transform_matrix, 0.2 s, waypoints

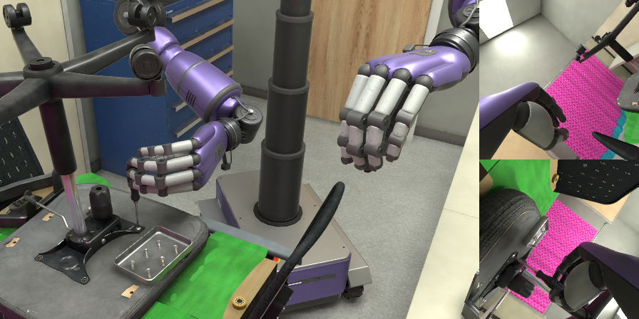R 546 -609 905, -10 -99 -3, 100 -10 0, 26, tips 26 56 217, 37 109 219, 7 109 219, -22 105 212, -48 108 191. L 953 -255 1138, 31 -46 -83, -20 83 -53, 16, tips 26 -61 217, 37 -103 219, 7 -103 219, -22 -104 213, -49 -108 191. Camera 1647 -705 1605, -81 26 -52, 29 96 2
right matrix: 0.003 0.995 -0.097 0.546 0.033 -0.097 -0.995 -0.609 -0.999 0.000 -0.033 0.905; gripper: 0.026; thumb: 0.026 0.056 0.217; index: 0.037 0.109 0.219; middle: 0.007 0.109 0.219; ring: -0.022 0.105 0.212; little: -0.048 0.108 0.191
left matrix: -0.929 -0.199 0.312 0.953 -0.330 0.827 -0.455 -0.255 -0.168 -0.526 -0.834 1.138; gripper: 0.016; thumb: 0.026 -0.061 0.217; index: 0.037 -0.103 0.219; middle: 0.007 -0.103 0.219; ring: -0.022 -0.104 0.213; little: -0.049 -0.108 0.191

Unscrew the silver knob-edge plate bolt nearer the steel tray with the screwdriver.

right matrix: -0.003 0.995 -0.099 0.544 0.043 -0.099 -0.994 -0.609 -0.999 -0.007 -0.043 0.903; gripper: 0.011; thumb: 0.029 0.082 0.210; index: 0.036 0.092 0.213; middle: 0.007 0.099 0.215
left matrix: -0.931 -0.194 0.310 0.950 -0.325 0.828 -0.457 -0.259 -0.168 -0.527 -0.833 1.140; ring: -0.022 -0.105 0.213; little: -0.048 -0.108 0.191
